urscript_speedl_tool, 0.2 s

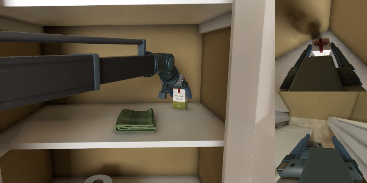R 362 281 -299, 0 100 0, 0 0 -100, 80. L 178 189 917, 40 61 68, 86 -1 -50, 67. Camera 1065, 0 18 98, 100 1 0

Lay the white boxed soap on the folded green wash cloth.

speedl(in_tool([0.000, 0.000, 0.000, 0.00, 0.00, 0.00]), a=5) # right
rq_move(0) # right
speedl(in_tool([0.007, 0.002, 0.009, 0.00, 0.00, 0.00]), a=5) # left
rq_move(50) # left
